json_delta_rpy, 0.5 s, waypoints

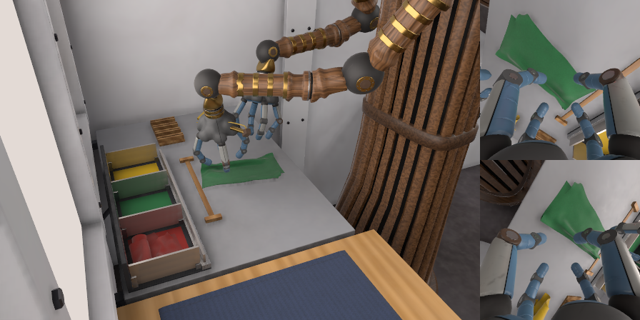R 347 -288 85, 32 25 -91, 92 -32 24, 79, tips 0 -49 179, 50 0 179, 0 49 178, -50 0 178. L 515 -203 83, -18 -12 -98, 29 94 -17, 80, tips 0 50 179, 49 0 178, 0 -49 179, -49 0 179. Base. Camera 992 818 794, -39 -74 -54, -88 48 -2

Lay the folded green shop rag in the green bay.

{"right": {"position": {"x": 19.3, "y": 2.1, "z": 4.7}, "rotation": {"roll": -2.1, "pitch": -5.3, "yaw": 16.6}, "thumb": {"thumb_x": 0.0, "thumb_y": -0.1, "thumb_z": 0.0}, "index": {"index_x": -0.2, "index_y": 0.0, "index_z": -0.1}, "middle": {"middle_x": 0.0, "middle_y": 0.1, "middle_z": -0.1}, "ring": {"ring_x": -0.1, "ring_y": 0.0, "ring_z": -0.1}}, "left": {"position": {"x": -15.6, "y": 22.8, "z": 4.7}, "rotation": {"roll": -7.1, "pitch": 8.1, "yaw": 16.9}, "thumb": {"thumb_x": 0.0, "thumb_y": -0.7, "thumb_z": 0.0}, "index": {"index_x": -0.4, "index_y": 0.0, "index_z": -0.1}, "middle": {"middle_x": 0.0, "middle_y": -0.1, "middle_z": -0.1}, "ring": {"ring_x": -0.1, "ring_y": 0.0, "ring_z": -0.1}}}
